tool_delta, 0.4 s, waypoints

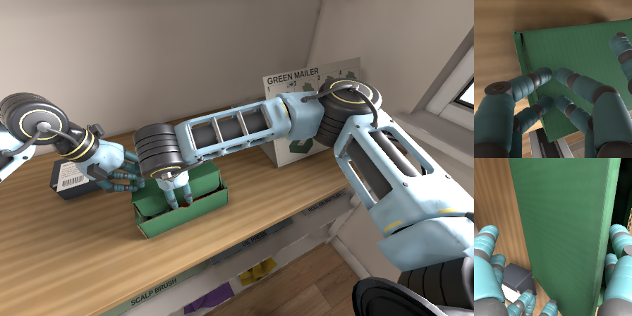R -160 397 324, -19 86 47, 34 51 -79, 112, tips 18 -66 131, 19 67 130, -19 70 130, -19 -66 131. L -247 376 301, 26 94 22, 89 -33 33, 2, tips 18 9 131, 19 -9 131, -19 -7 129, -19 10 131. Base. Camera 514, 0 71 71, 100 0 0

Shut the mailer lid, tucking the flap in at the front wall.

R501509460485500501499t500500500i500500501m500494502r500500500 L491496514500500500502t500500500i500498501m500494502r500499500 B500500500
